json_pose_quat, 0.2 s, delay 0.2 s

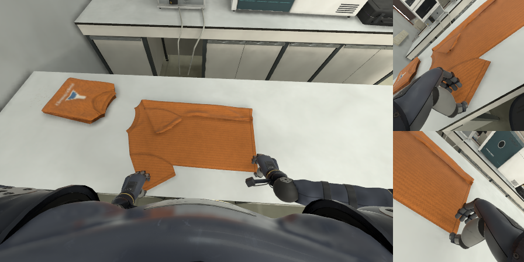R 300 -256 45, 5 0 -100, 100 -1 5, 36, tips 15 21 124, 21 72 125, 4 72 125, -12 72 122, -27 74 110. L 197 228 44, 6 0 -100, -100 0 -6, 36, tips 15 -22 124, 21 -72 125, 4 -72 125, -13 -72 122, -28 -74 109. Base. Head 3 62. Camera 114 3 725, 47 3 -88, 5 -100 0
{"right": {"position": [0.300, -0.256, 0.045], "rotation": [0.017, 0.710, 0.704, 0.019], "gripper": 0.036, "thumb": [0.015, 0.021, 0.124], "index": [0.021, 0.072, 0.125], "middle": [0.004, 0.072, 0.125], "ring": [-0.012, 0.072, 0.122], "little": [-0.027, 0.074, 0.110]}, "left": {"position": [0.197, 0.228, 0.044], "rotation": [0.021, -0.705, 0.708, -0.019], "gripper": 0.036, "thumb": [0.015, -0.022, 0.124], "index": [0.021, -0.072, 0.125], "middle": [0.004, -0.072, 0.125], "ring": [-0.013, -0.072, 0.122], "little": [-0.028, -0.074, 0.109]}, "base": [0.000, 0.000, 0.000], "head": [0.054, 1.082]}

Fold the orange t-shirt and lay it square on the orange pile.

{"right": {"position": [0.301, -0.256, 0.041], "rotation": [0.017, 0.710, 0.704, 0.018], "index": [0.021, 0.073, 0.125]}, "left": {"position": [0.198, 0.228, 0.040], "rotation": [0.021, -0.705, 0.708, -0.018], "gripper": 0.035, "thumb": [0.015, -0.021, 0.124], "index": [0.021, -0.073, 0.125], "ring": [-0.013, -0.073, 0.122]}, "head": [0.057, 1.079]}
